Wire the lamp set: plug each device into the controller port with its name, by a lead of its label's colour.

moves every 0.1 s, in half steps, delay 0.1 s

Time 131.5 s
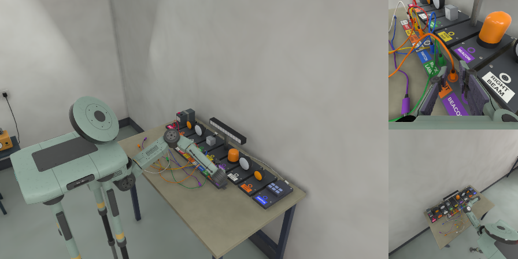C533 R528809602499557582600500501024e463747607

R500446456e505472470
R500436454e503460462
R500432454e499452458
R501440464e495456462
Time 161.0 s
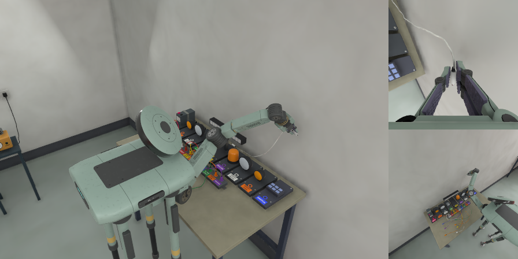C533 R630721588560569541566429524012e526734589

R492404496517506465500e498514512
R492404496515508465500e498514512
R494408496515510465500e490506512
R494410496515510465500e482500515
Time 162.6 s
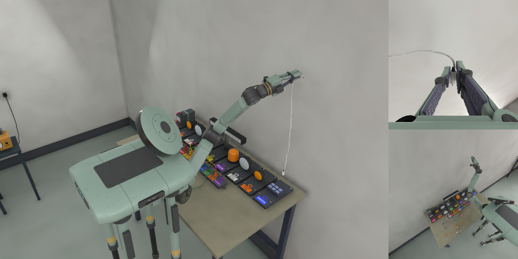C533 R617638580590467528471406482012e520732593

R416486435502510490500
R419496429502512496500
R427500420502514498500e482492507
R437502412500516500500e488488498
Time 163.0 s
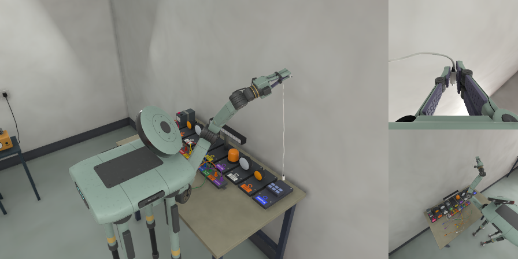C533 R599633565589459520462409483012e516732596

R441502406500520500500e496488492
R449500408500522500500
R459500415500520500500
R467500427500518500500
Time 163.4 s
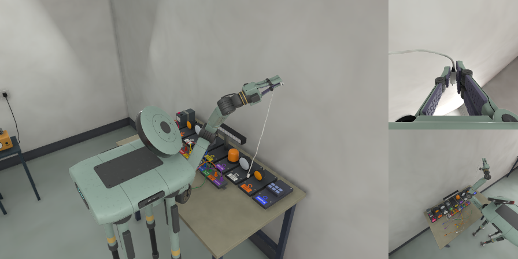C533 R587633548590458510459410487012e514730595

R474500441500514500500
R483500459500510500500
R491500476500506500500
R498500488
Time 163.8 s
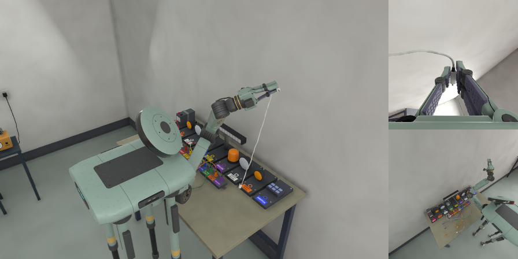C533 R580633533591458498458410493012e516728592

R500500496
R500500500
hold
hold
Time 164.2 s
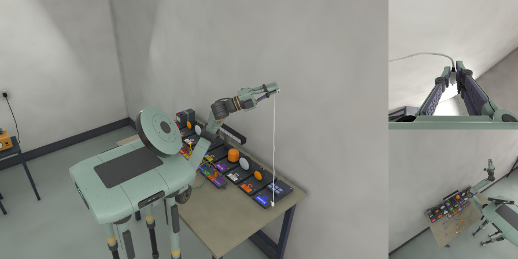C533 R579633531591458497458410493012e517728591

hold
hold
hold
hold
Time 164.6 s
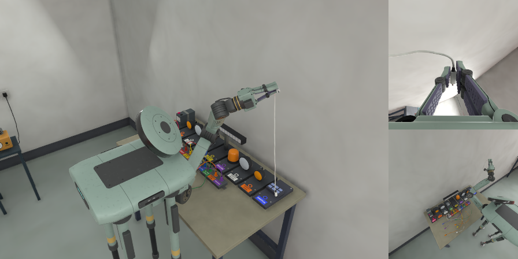C533 R579633531591458497458410493012e516728591

hold
hold
hold
hold
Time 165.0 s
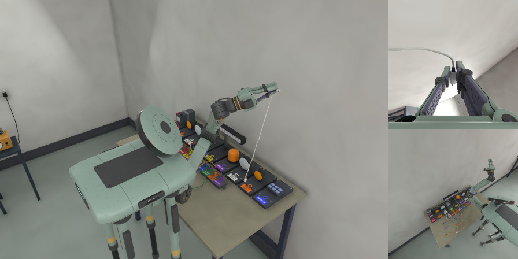C533 R579633531591458497458410493012e516728591

hold
hold
hold
hold
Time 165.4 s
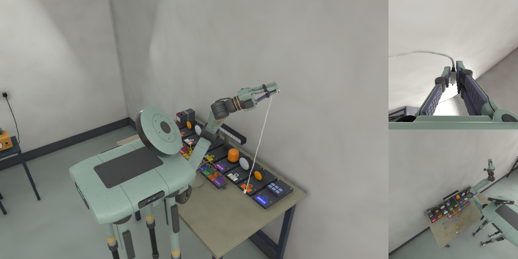C533 R579633531591458497458410493012e516728591

hold
hold
hold
hold
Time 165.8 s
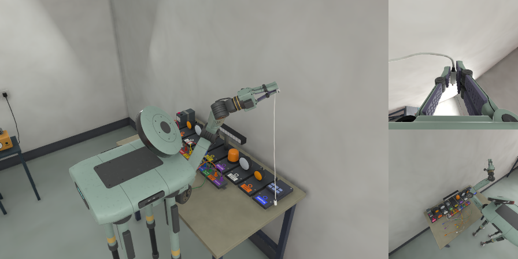C533 R579633531591458497458410493012e516728591

hold
hold
hold
hold
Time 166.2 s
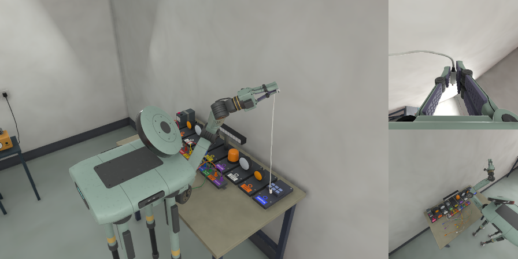C533 R579633531591458497458410493012e516728591

hold
hold
hold
hold
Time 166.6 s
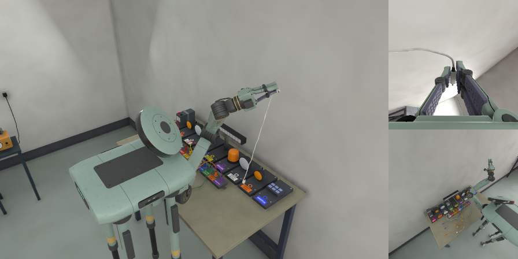C533 R579633531591458497458410493012e516728591

hold
hold
hold
hold
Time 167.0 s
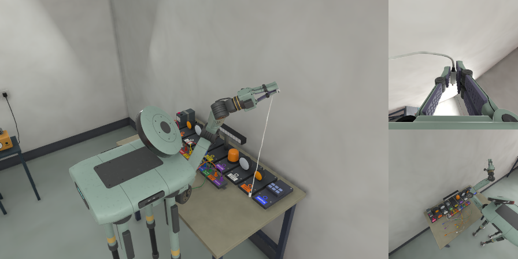C533 R579633531591458497458410493012e516728591

hold
B498502500
B495507500
B491513500
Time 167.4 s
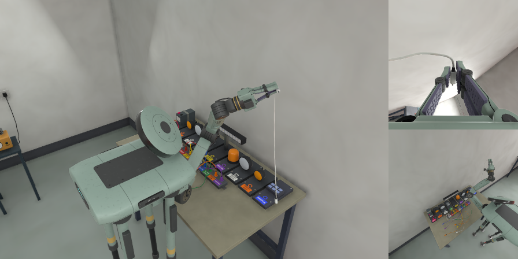C533 R579633531591458497458410493012e516728591

B486519500
B482524501
B479528501
B477532500
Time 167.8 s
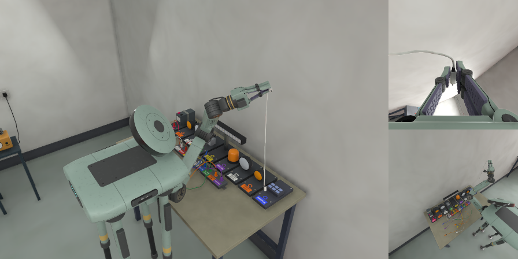C533 R570633534591458497458410493012e507728594

B474536500
B472538501
B470540501
B470541500
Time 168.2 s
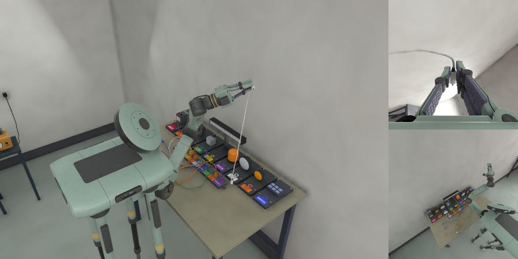C533 R552633540591458498458410493012e489728600

B470542500
B469542501
B470540501
B472538501
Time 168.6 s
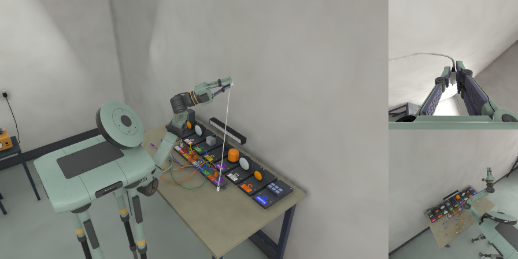C533 R530633548591458498458410493012e468728607

B474536500
B476532500
B479528500
B483523501
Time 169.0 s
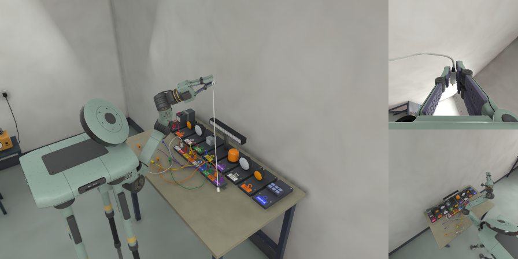C533 R514633553591458498458410493012e449728613

B487518501
B491513500
B495507500
hold
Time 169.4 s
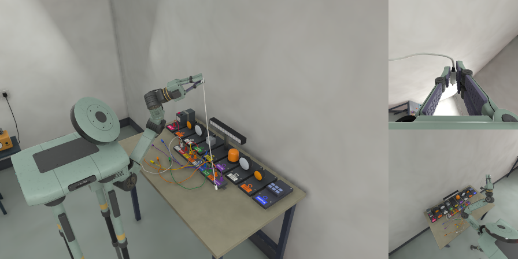C533 R502633557591458498458410493012e439728617

hold
hold
hold
hold
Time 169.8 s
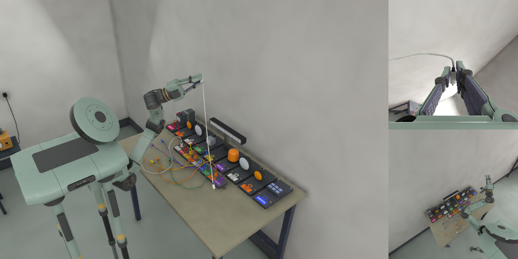C533 R501633557591458498458410493012e438728617

hold
hold
hold
hold
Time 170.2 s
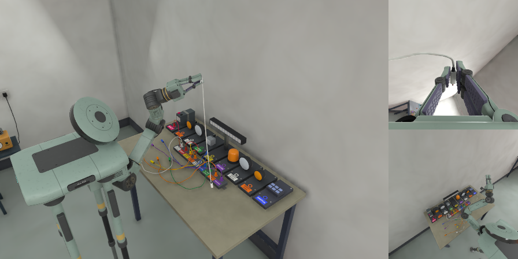C533 R501633557591458498458410493012e438728617

hold
hold
hold
hold
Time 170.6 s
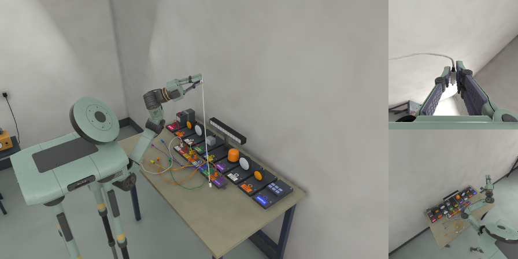C533 R501633557591458498458410493012e438728617

hold
hold
hold
hold
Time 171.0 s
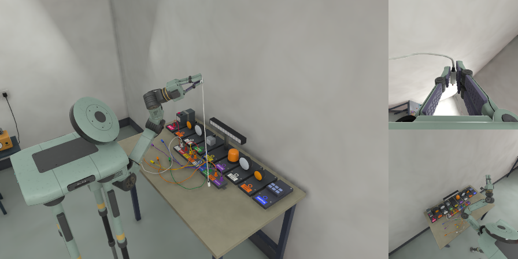C533 R501633557591458498458410493012e438728617

R516504491500500502500e522504487
R533508481500502504500e541508475
R555514470500502508500e541504469
R569516464500504510500e537500465
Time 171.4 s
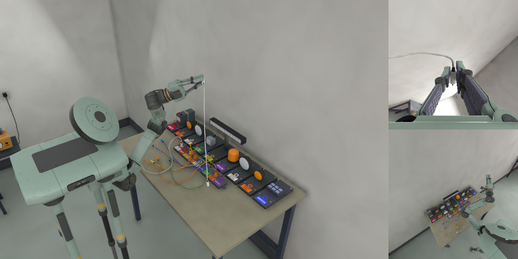C533 R503634556591459498459409493012e442729614

R579518455502504510500e552506450
R586520449502504512500e556506444
R596524445500504514500
R592522449500506512500e544504440
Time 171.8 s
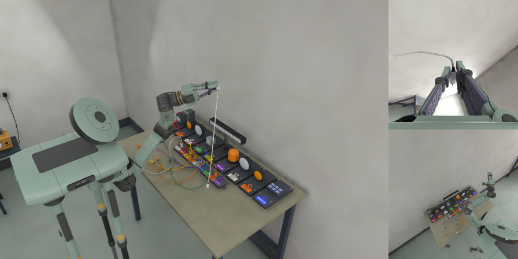C533 R522638546594467495467406493012e453729604

R590526449500506512500e550514434
R590534451500506512500e542512441
R586548451502504512500
R573560459502504510500
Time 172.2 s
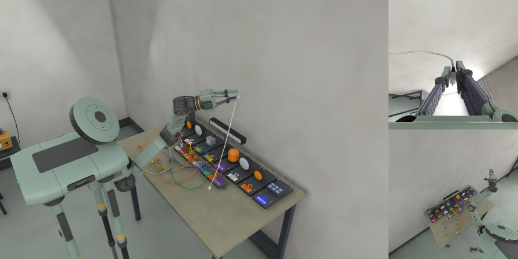C533 R542644534597477491476403494012e462730590

R545580476500502508500
R514596496502500506500
R484600515506498510500
R463594529508494514500
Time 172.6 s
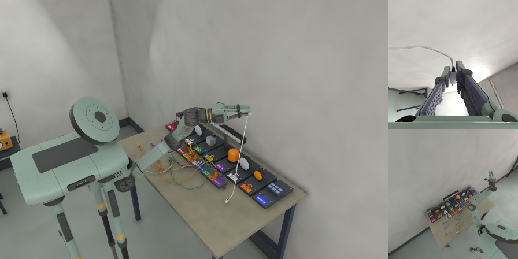C533 R552661528598483489482402493012e467739590

R447586540513492518500
R440582546515492522500
R438578550515490522500
R436574550517490521500
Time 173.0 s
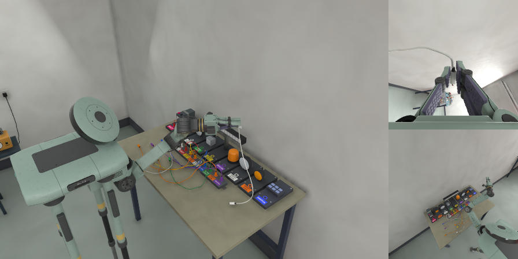C533 R542680536600495493493402484012e464746604

R434574550517490523500
R432572550517490523500e456498550
R432574550517488523500e448492552
R434574550517488523500e450494546
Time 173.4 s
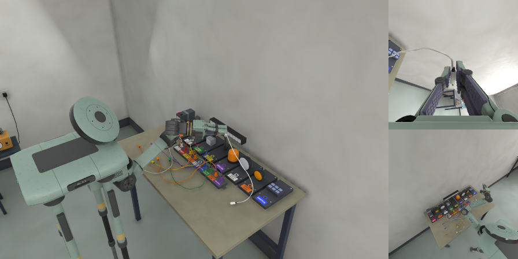C533 R528697547600510500510405472012e456749615

R434572550517490523500e457504539
R434574550517490523500e445498542
R434574550515488524500e426484547
R434574552517488523500e410476547
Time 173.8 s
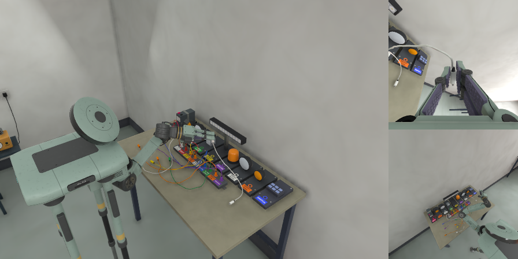C533 R513713558596525510527411462012e445749626

R434572550517490523500e409480541
R434576550517490523500e403482537
R436576548515490522500e409488531
R441568544513490520500e421492523
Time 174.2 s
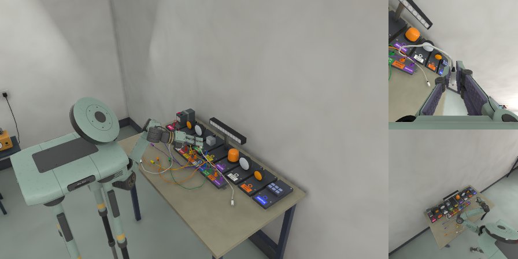C533 R501727568591536520541421455012e425745635

R463542527508494514500e448494512
R488514510
hold
hold
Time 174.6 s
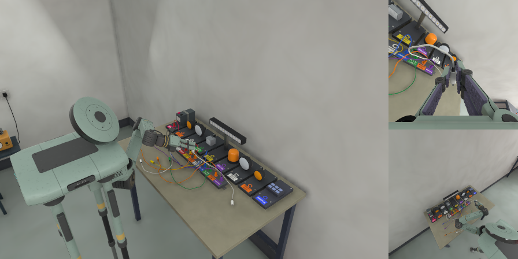C533 R490739575585544528552430451012e413745639

hold
hold
R490512512504498504500
R481524527506494510500
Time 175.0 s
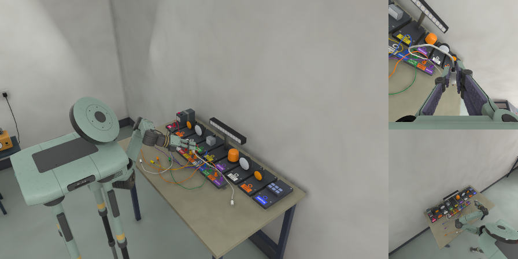C533 R491739575585544528552430451012e414744639

R473536541510492514500e444496508
R468546553513490518500e426494509
R460556563515490522500e428508510
R456562572517488523500e414504505
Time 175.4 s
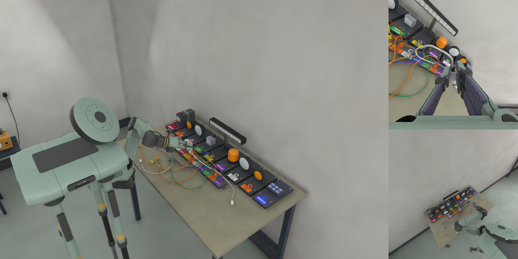C533 R485747584579549537561439449012e403745640

R461566575519486525500e418500501
R467568577519486525500
R485572579519486527500
R505570578519486527500
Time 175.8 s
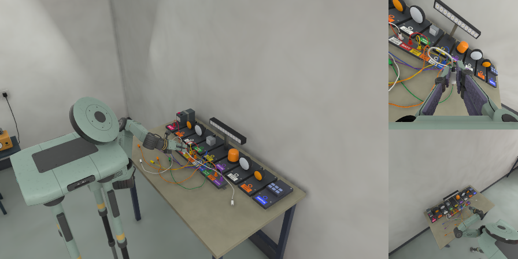C533 R477761600565557551576459449012e387747642

R529568575521486525500
R548562568519486523500e546480496
R564556562517488519500e572492500
R572554556515490518500e578498499
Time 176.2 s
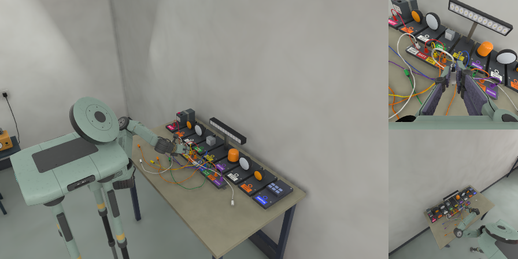C533 R482776617547560565587482453012e389745641

R570560554512492514500
R564564554510494512500
R554568552506496508500
R542566547504498504500
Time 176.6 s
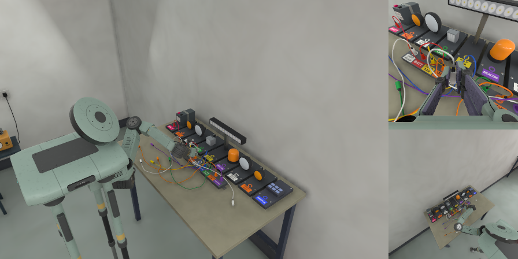C533 R495788628536558573591496458012e405746641

R529558539
R521548531
R513534520500502500500
R508522512
